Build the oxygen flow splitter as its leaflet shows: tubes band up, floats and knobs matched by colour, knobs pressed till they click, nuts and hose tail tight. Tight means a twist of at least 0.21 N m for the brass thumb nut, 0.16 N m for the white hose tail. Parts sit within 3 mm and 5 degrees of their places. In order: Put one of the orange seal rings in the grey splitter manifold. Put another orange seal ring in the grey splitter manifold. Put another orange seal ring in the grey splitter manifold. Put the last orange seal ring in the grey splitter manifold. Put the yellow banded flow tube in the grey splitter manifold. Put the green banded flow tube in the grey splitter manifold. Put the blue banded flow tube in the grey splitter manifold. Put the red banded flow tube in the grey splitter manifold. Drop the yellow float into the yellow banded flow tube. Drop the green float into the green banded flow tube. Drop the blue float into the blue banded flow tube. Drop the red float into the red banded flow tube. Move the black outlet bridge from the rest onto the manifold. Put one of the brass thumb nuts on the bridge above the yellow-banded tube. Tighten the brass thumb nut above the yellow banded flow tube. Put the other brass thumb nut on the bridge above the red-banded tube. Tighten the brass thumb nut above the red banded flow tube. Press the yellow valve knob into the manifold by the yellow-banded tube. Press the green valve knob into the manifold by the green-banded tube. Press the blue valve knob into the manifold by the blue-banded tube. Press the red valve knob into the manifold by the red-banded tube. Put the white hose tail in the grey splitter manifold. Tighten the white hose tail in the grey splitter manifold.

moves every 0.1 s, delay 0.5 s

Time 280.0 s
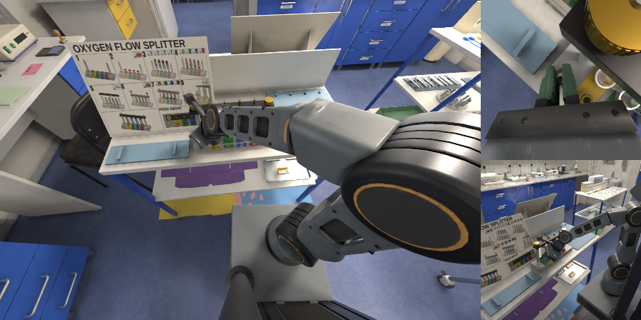C559 R466609341447577536556499583009e542533265

R500501500500519501500
R500501500500521501500
R501501500499524501500
R501501500499531501500
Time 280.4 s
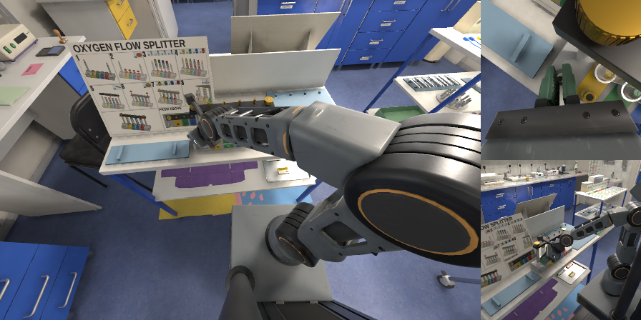C559 R466609341455577545570499571009e542533265

R501501500500538501500
R501501500500544501500
R501501500500548501500
R501501500500550501500
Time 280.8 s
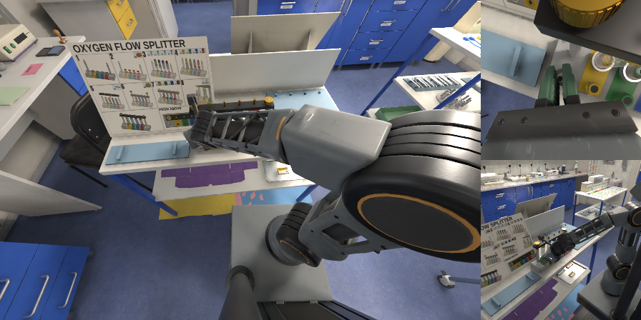C559 R466609341468577556586499551009e542533265

R501501500500550501500
R501501500500550501500
R501501499501550501500
R501501499501550501500
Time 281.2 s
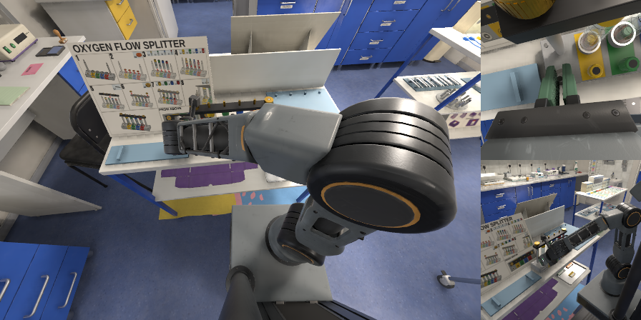C559 R467609341509576564599499487009e529535272

R500501499500549501500
R500501499500543501500
R500501500500534500500
R500501500500520500500
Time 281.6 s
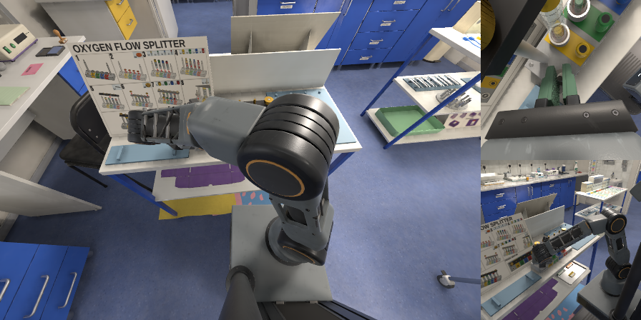C559 R467609341546576546572499430009e516539279

hold
R500501500500501501500
hold
R500501500500500501510
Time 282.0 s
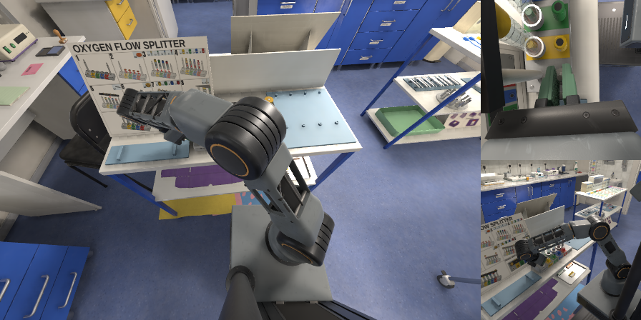C559 R467609341565576506509500400009e503550291

hold
hold
hold
R500500500499499500500
R500500500499491500500
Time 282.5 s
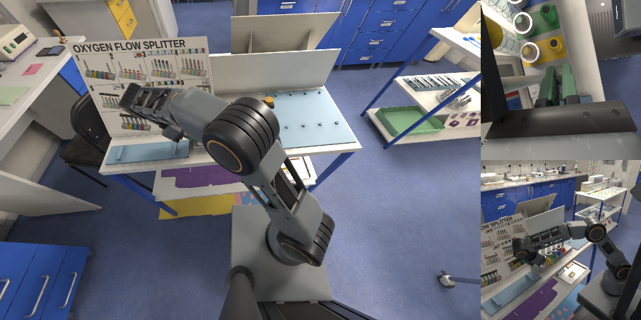C559 R467609341565576502502501400009e502551292

R500500501500481500500
R500499500500467500500
R500500501500456500500
R500499501500451500500
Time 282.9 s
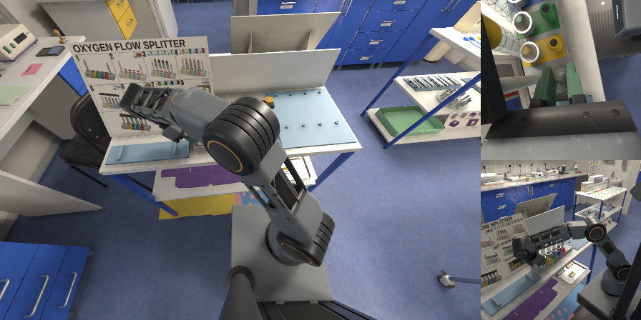C559 R467609341565576502503500400019e502551292

R499499501500450500500
R499500501499450500500
R499500500499450500500
R499499500500450500500
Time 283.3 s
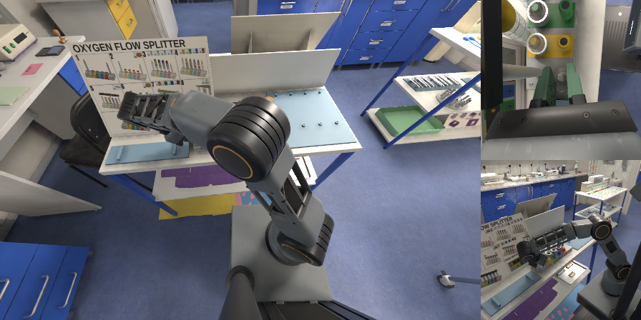C559 R467609341560576524537500407019e505547288

R498499500500451501500
R498500500499454501500
R499500500499457500500
R499500499500463500500
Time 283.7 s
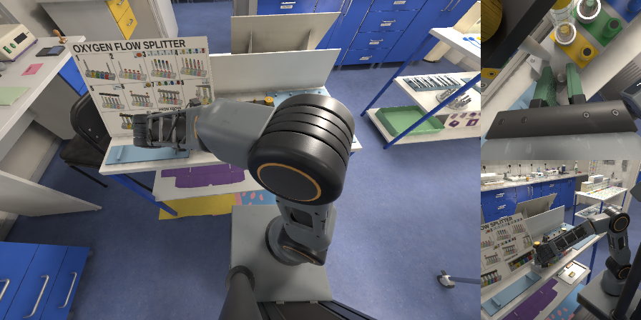C559 R467609342524576560593499465019e523536275

R499499499500469500500
R499500500500475500500
R499500500500479500500
R499500500500481500500
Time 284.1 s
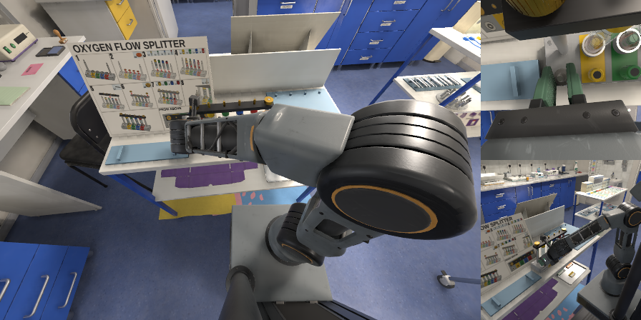C559 R466609341485577562597499524019e536534269

R499499500500482500500
R500499500500484500500
R499500499500486500481
R499500499500490500500
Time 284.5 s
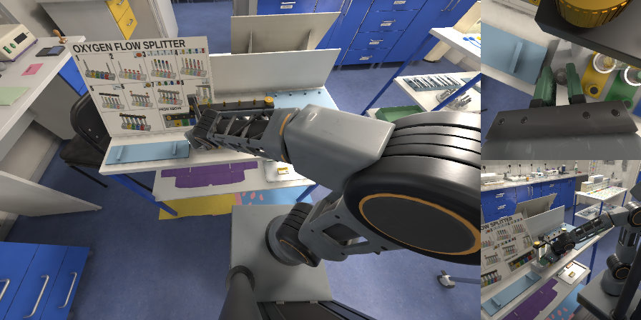C559 R466609341459577549576500565019e542533265

hold
hold
hold
hold
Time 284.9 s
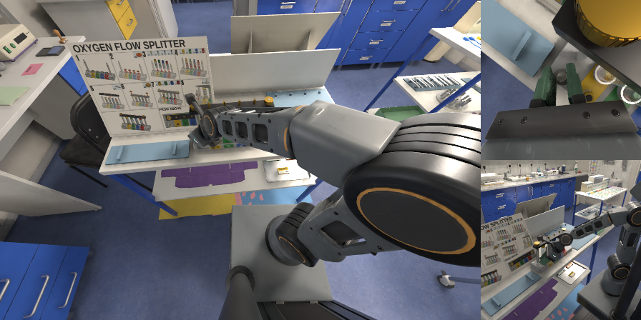C559 R466609341449577539561500579019e542533265

hold
R500500500500502500500
R500500500500506500500
R500500500500511500500
